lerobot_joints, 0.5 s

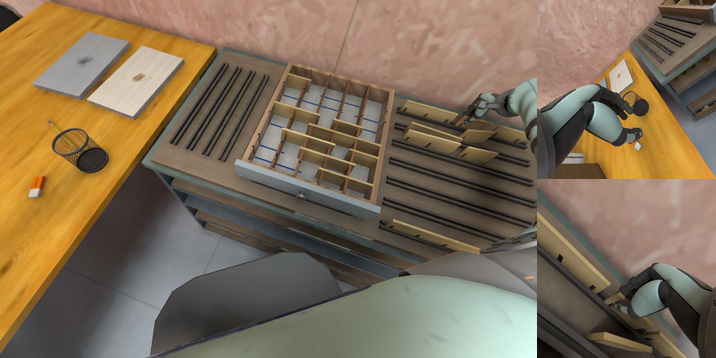R joints 10 64 13 57 73 -58 21, 412 -731 64, 0 0 -100, 81 -59 0, 1, tips 13 31 104, 20 44 106, 4 45 105. L joints 26 120 -38 123 122 -28 -3, 403 389 229, 0 0 -100, -90 43 0, 25, tips 13 -20 104, 18 -58 105, 3 -58 105. Torso joints 243. Base. Camera 122 -20 588, 42 -15 -89, -27 -96 3
{"right_j1.pos": 9.6, "right_j2.pos": 63.8, "right_j3.pos": 12.6, "right_j4.pos": 56.7, "right_j5.pos": 72.8, "right_j6.pos": -58.4, "right_j7.pos": 20.6, "right_grip.pos": 1, "right_thumb_x.pos": 12.7, "right_thumb_y.pos": 31.1, "right_thumb_z.pos": 103.7, "right_index_x.pos": 20.1, "right_index_y.pos": 44.2, "right_index_z.pos": 106.0, "right_middle_x.pos": 4.0, "right_middle_y.pos": 44.9, "right_middle_z.pos": 105.4, "left_j1.pos": 26.3, "left_j2.pos": 120.1, "left_j3.pos": -38.5, "left_j4.pos": 122.8, "left_j5.pos": 121.7, "left_j6.pos": -27.7, "left_j7.pos": -2.7, "left_grip.pos": 31, "left_thumb_x.pos": 12.6, "left_thumb_y.pos": -20.1, "left_thumb_z.pos": 104.0, "left_index_x.pos": 17.9, "left_index_y.pos": -57.8, "left_index_z.pos": 104.9, "left_middle_x.pos": 3.1, "left_middle_y.pos": -58.2, "left_middle_z.pos": 104.9, "t1.pos": 243.2, "forward.pos": 0.0, "left.pos": 0.0, "turn_left.pos": 0.0}

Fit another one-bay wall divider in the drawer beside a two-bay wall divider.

{"right_j1.pos": 6.9, "right_j2.pos": 68.5, "right_j3.pos": 15.6, "right_j4.pos": 62.0, "right_j5.pos": 78.5, "right_j6.pos": -64.8, "right_j7.pos": 22.7, "right_grip.pos": 0, "right_thumb_x.pos": 13.9, "right_thumb_y.pos": 47.8, "right_thumb_z.pos": 97.1, "right_index_x.pos": 17.1, "right_index_y.pos": 34.3, "right_index_z.pos": 101.3, "right_middle_x.pos": 4.1, "right_middle_y.pos": 38.9, "right_middle_z.pos": 102.7, "left_j1.pos": 26.3, "left_j2.pos": 120.1, "left_j3.pos": -38.5, "left_j4.pos": 122.8, "left_j5.pos": 121.7, "left_j6.pos": -27.7, "left_j7.pos": -2.7, "left_grip.pos": 32, "left_thumb_x.pos": 12.6, "left_thumb_y.pos": -20.3, "left_thumb_z.pos": 104.1, "left_index_x.pos": 18.3, "left_index_y.pos": -57.7, "left_index_z.pos": 104.8, "left_middle_x.pos": 2.6, "left_middle_y.pos": -58.2, "left_middle_z.pos": 104.9, "t1.pos": 243.2, "forward.pos": 0.0, "left.pos": 0.0, "turn_left.pos": 0.0}
